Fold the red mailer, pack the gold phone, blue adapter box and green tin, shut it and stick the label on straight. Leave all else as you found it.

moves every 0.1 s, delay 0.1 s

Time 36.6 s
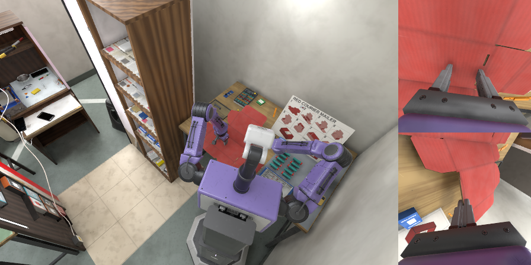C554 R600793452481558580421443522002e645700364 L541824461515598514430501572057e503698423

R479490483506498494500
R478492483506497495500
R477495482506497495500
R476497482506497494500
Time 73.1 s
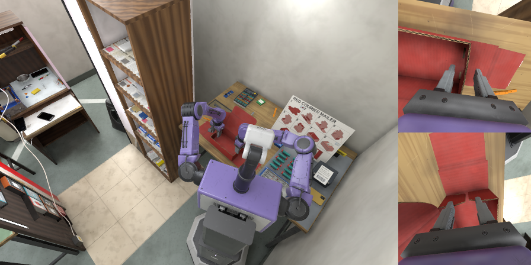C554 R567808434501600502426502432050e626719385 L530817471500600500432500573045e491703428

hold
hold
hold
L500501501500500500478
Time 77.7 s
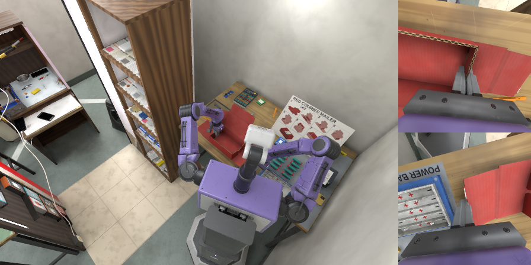C554 R592817404495600506433492573000e634697370 L531820471505600495433507573006e488707430

R486471517505500505500 L499506499502500502500
R483473519504500504500 L499506499502500502500
R481475521504500504514e503497495 L499506499502500502500
R481478520504500504500 L499506499502500502500
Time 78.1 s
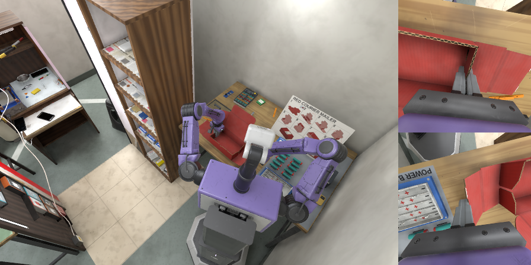C554 R587807410489599513433484573000e637693364 L531820471502600499432502574006e490706429

R483480519504500504536 L499506499501500502500
R485483517504500504500
R485485516504499504522
R486490516506500505500
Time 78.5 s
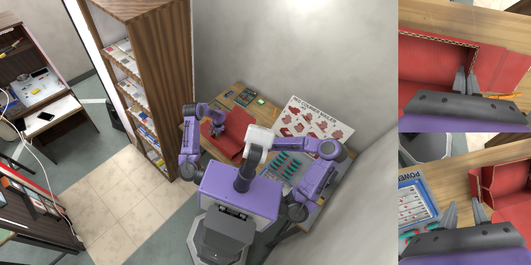C554 R580799417484597518434476571058e637692363 L531820471500600500432500574006e492705429

R485495517507500507508
R482501520510500509500e498504505
R480506523512500511500
R482509520511500510500
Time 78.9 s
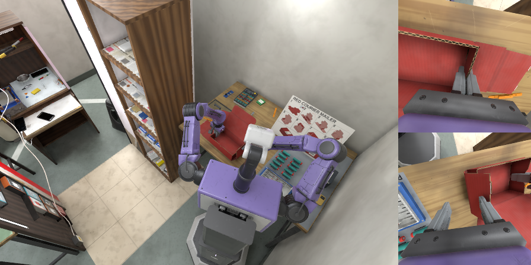C554 R575798422476593527437464568066e637693364 L531820471500600500432500574006e492705428

R486511516509500508500
R489511513507500507500e476495509
R490511512506500506500e479499510
R489514512504500505500e489509514
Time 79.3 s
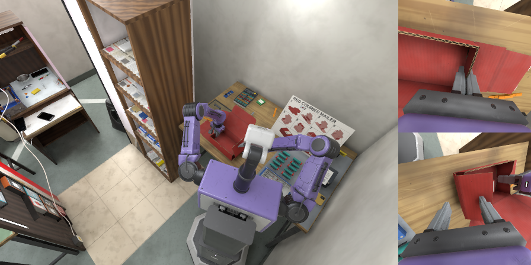C554 R570801428466586538442449563066e630692367 L531820471500600500432500573006e492705428

R487519514e495518518
R486521515500500500500
R485520516499500498496
R486516516498500496500e498524517
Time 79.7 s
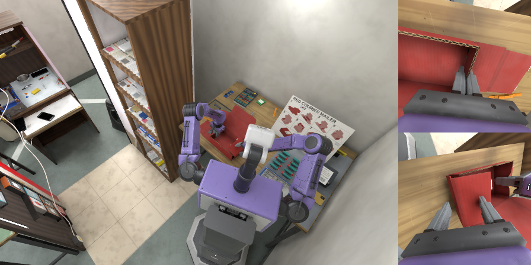C554 R565808434464584540443446562062e625698375 L531820471500600501432500574006e492705428

R492513511493500493497e520536514
R498511504488500489500e520536513
R502510500484500487495
R501510499483499485500
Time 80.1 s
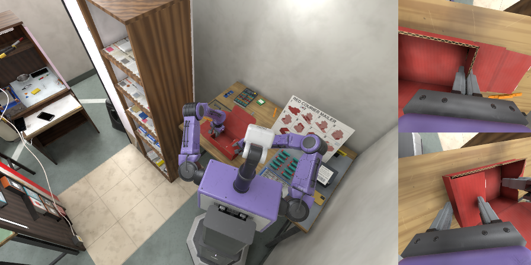C554 R563811436472591532439457567054e629707379 L531820471500600501432500574006e492704428

R500510499483500485493 L498506500
R500511498484500485500
R502513497484500485495
R502516497487500487500
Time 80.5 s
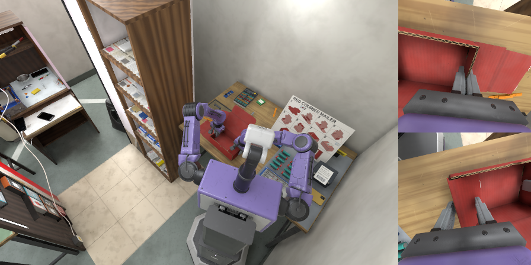C554 R563815435489599512433484573043e623712383 L531820471500600500432500574006e492704428

R502519498490500491500e481519510
R502519499494500494500e489517507
R502516500
R504511498
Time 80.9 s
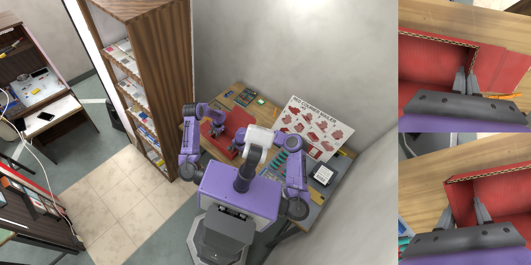C554 R564821434500600500432500573043e616719387 L531820471500600500432500574006e492705428

R507506494500500500497
R507502493
R505501495
hold
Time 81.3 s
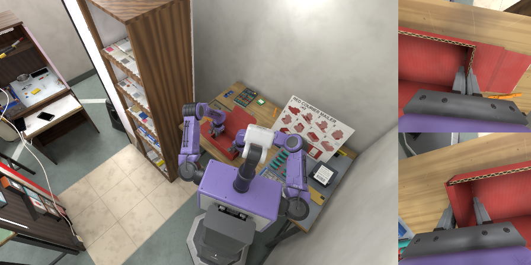C554 R565823433500600501432499573040e616719387 L531820471500600500432500574006e492705428

R502501499499500499480
hold
R501501500499500499500
hold
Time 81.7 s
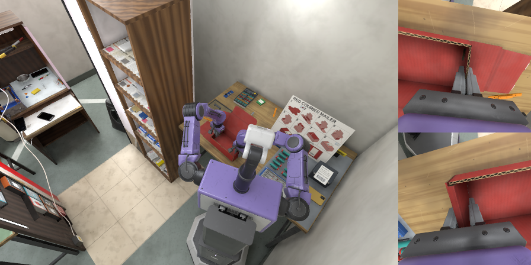C554 R566823432500600501432499573023e617718387 L531821471500600500432500574006e492705429

hold
R500501501499500499490
R500501501499500499490
R500501502499500499492
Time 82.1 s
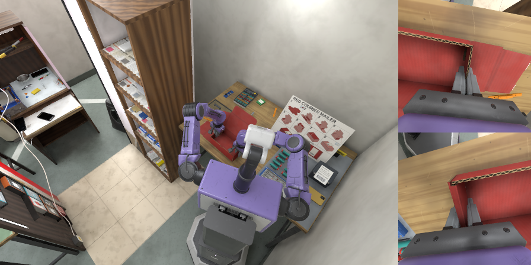C554 R566823432500600501432499573016e617718387 L531821471500600500432500574006e492705429

R500501502499500499492
R499501502499500499493
R499501502500500500494
R499501502500500500494
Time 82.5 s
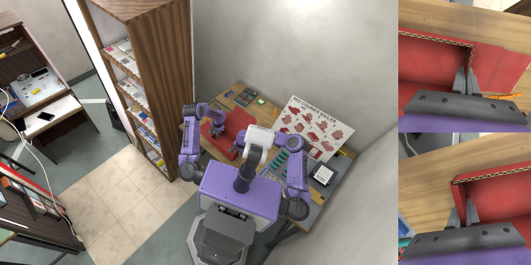C554 R566823432500600500432500573013e617718387 L531821471500600500432500574006e492705429

hold
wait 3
R499504503500500500506
R498506503
R498509503
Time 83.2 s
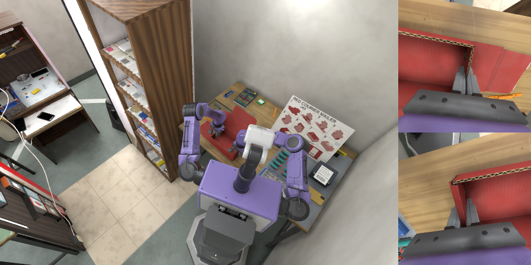C554 R566823432501600500432500573013e616718387 L531821471500600500432500574006e492705429

R498511504
R498514504500500500506
R498515504500500501506
R498515504500500501506
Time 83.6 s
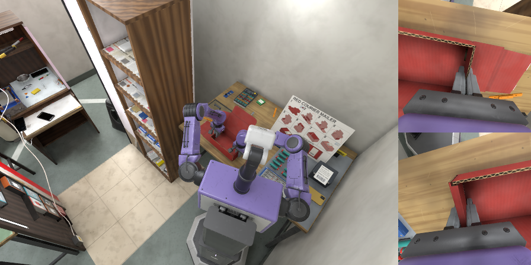C554 R566823432501600500432500573014e616719387 L531821471500600500432500574006e493705429

hold
hold
R498510504500500500506
hold
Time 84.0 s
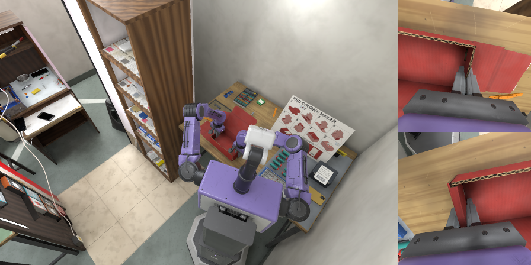C554 R566824432500600500432500573014e616720387 L531821471500600500432500574006e493705429

hold
R498508503500500501490 L498503502500500500518
R498507503 L498498502
L499479502e491487493
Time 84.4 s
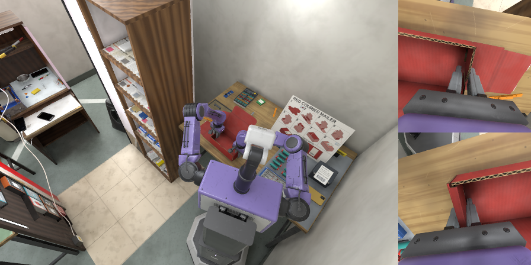C554 R566824432501600500432500573013e616720388 L531821470500600500432500574024e492705429

R499506502 L500460502500500500497
R503506498 L499454503
R507506493 L497461505499500500493
R515505485e515494495 L494478509
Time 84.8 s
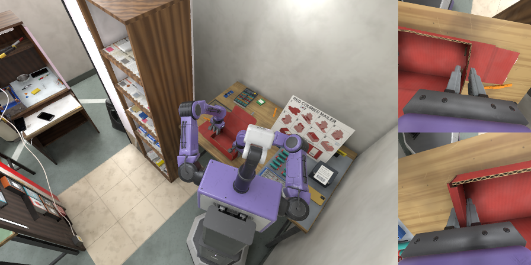C554 R566824432500600501432499573013e616719387 L530808471500600501432499574014e489698425

R523505477e521490492 L491491511499500500494
R527504472e524488490 L490500512
R528504471500500501500e523487489 L489502513500500501494
R526503472e521487488 L489503513
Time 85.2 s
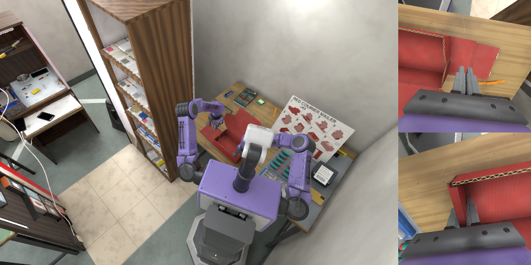C554 R574824424499600502432498573013e624714384 L526804476500600500432500574000e485698424

R524503475500500501500e520488488 L487505515
R516504482502500502500e516493491 L480516521
R508506491504500504500e512497494 L476527526
R503506497504500504500 L480534522
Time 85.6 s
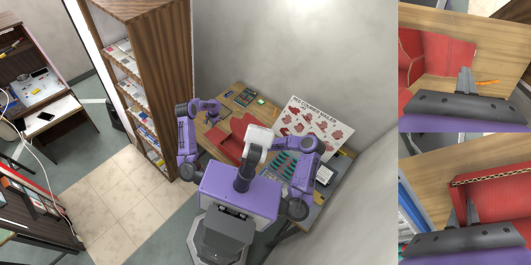C554 R580824417497600504432495573013e629711380 L521807481500600500432500574000e483700426

L488535513
L496533506
L500530502
L501520500
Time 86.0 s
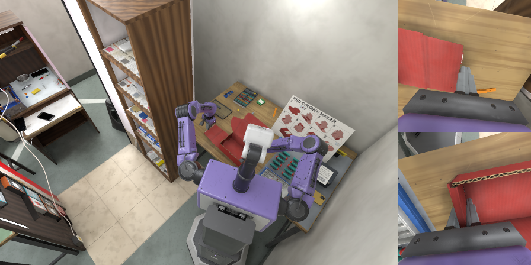C554 R580824417494600507432491573013e631710379 L517820486500600500432500574000e483710431

L501510500
hold
R501506499
L501500501
L502500500
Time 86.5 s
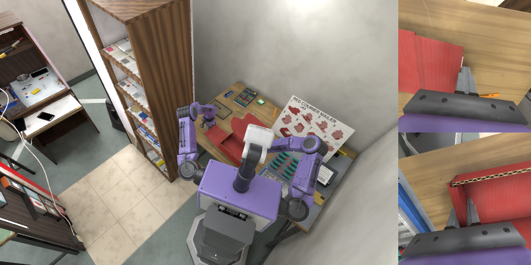C554 R580824417494600507432491573013e631710379 L517823486500600500432500574000e484713432

L506499496500500499500
L510496491499500498500
L510490491497500496500
L509484490494500495500
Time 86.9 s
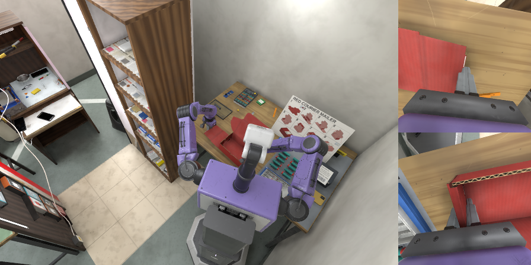C554 R581824417495600506432492573013e631710379 L518822484502600499432502573000e484711432

L510478490493500494500
R500506500499500500500 L511474489493501494500
R500506500499500499500 L513472487494501495500e486491494
R500506500498500499500 L515471485495500495500
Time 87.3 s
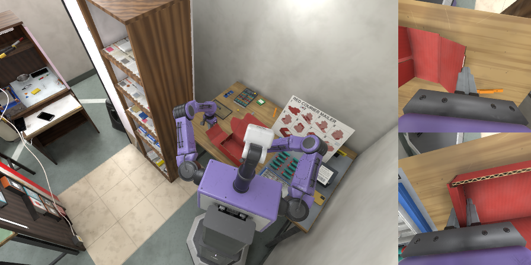C554 R581824417496600505432494573013e631710379 L521814482508599493432511573000e480709430

R500506500498500499500 L518473482495500496500
R500506500497501498500 L519475480495500496514
R500506500497500498500 L518478481495501496500
L516481484495500496522
